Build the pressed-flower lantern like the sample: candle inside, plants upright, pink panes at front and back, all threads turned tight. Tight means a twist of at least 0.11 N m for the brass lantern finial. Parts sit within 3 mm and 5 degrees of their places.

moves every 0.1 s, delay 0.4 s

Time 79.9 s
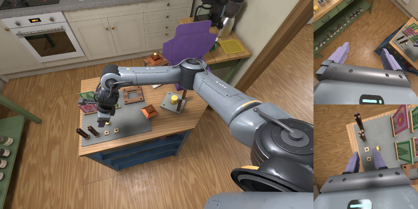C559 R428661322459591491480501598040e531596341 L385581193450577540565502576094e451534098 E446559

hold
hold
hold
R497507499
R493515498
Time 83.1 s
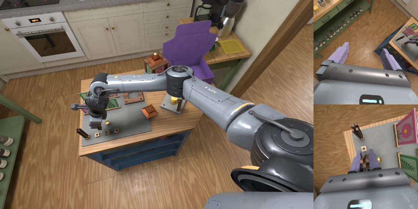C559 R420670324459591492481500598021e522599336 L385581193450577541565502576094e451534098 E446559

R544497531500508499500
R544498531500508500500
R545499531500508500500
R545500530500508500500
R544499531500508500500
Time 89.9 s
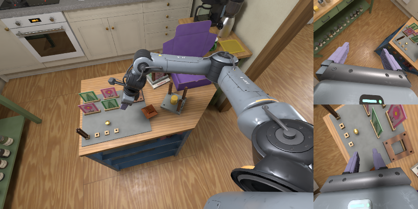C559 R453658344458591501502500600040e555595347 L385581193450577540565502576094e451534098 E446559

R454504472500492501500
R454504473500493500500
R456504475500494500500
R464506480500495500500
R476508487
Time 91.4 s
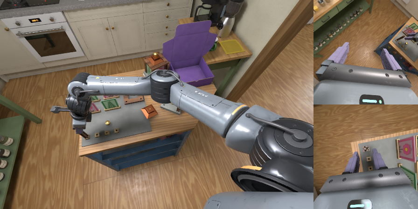C559 R404664315460591490476500597040e506595326 L385581193450577540565502576094e451534098 E446559

R491520497
R492517498500499500500
R494513499
R497506500
R499502500
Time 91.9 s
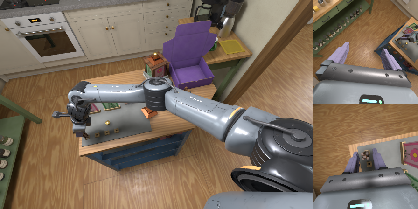C559 R400675314460591490476500597040e500598319 L385581193450577540565502576094e451534098 E446559

hold
R500500500500500500469
hold
hold
hold
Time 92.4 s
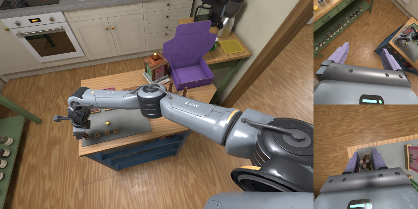C559 R397681313460591490475500597040e496599314 L385581193450577540565502576094e451534098 E446559

hold
hold
R500498500
R500491500
R500483501
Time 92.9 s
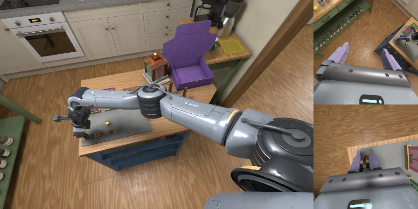C559 R397681313460591490475500597022e496599314 L385581193450577541565502576094e451534098 E446559

R504480503500501500500
R510481505
R523485511500503500500
R534489517500506500500
R542492521500508500500
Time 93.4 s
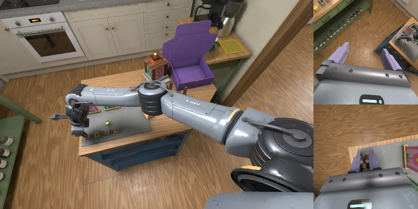C559 R397677314460591490476500597021e497597316 L385581193450577541565502576094e451534098 E446559

R545492522500508500500
R546493522499508500500
R547494523499508500500
R546495523500508499500
R546496523500508499500
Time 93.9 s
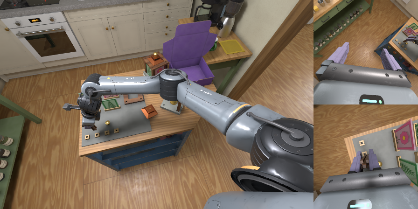C559 R411669321459591494484500599021e513599331 L385581193450577541565502576094e451534098 E446559

R546496523500508500500
R547497523500508500500
R546497523500508500500
R546498523500508500500
R547499523500508500500
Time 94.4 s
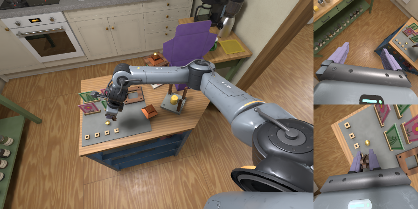C559 R440665335458591501502500600021e539599343 L385581193450577541565502576094e451534098 E446559

R546500523499508500500
R546501523499508500500
R547502523500508500500
R547504523500508499500
R546507523500508499500
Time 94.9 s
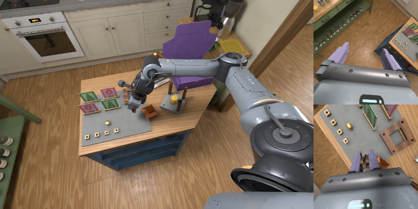C559 R463664347459591507516500599021e565595347 L385581193450577541565502576094e451534098 E446559

R545510523500508500500
R544513522500508500500
R537516518500507500500
R528517513500505500500
R515516507
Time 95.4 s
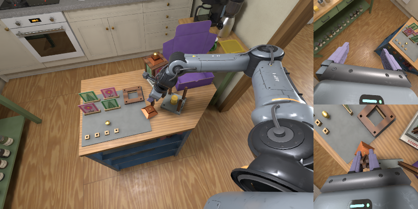C559 R492666361461591513533500595021e588585345 L385581193450577541565502576094e451534098 E446559

R506512503
R500506500
R500502500501500500500
hold
hold
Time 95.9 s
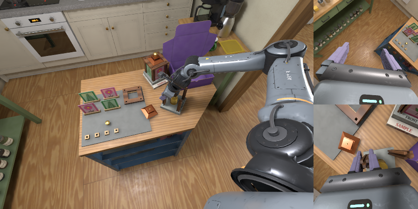C559 R507675369462591517541500591021e599578341 L385581193450577541565502576094e451534098 E446559

hold
R499501499
R499503499
R499505499
R500505500
R500505500
R500506500
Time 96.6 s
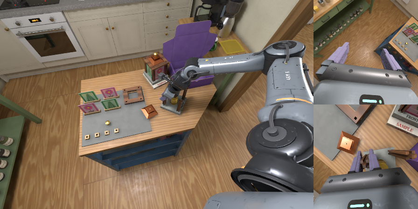C559 R507676369462591518541499591021e598579341 L385581193450577541565502576094e451534098 E446559

R500506500
R500505500
hold
hold
R500500500
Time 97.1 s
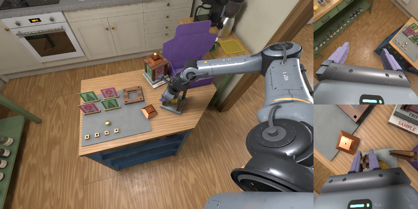C559 R507679368462591518541499591021e598580341 L385581193450577541565502576094e451534098 E446559

hold
hold
hold
R500500500500500500515
hold
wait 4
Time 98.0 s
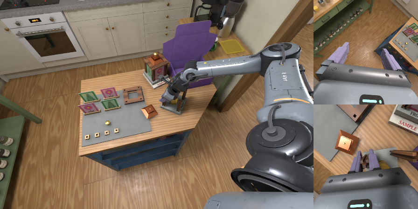C559 R507680368462591517541499591021e598581341 L385581193450577541565502576094e451534098 E446559

R501497499
R504491498
R508482497
R512473495
R510468494
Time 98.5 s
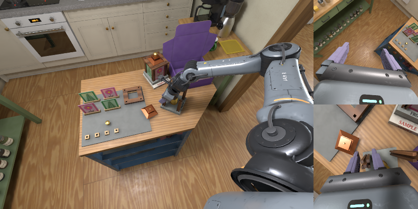C559 R507680368462591517541500591036e598581341 L385581193450577541565502576094e451534098 E446559

R503470496500499500500
R492475497500497500494
R476481498500493501500
R462487498500490501500
R453493498500488501500
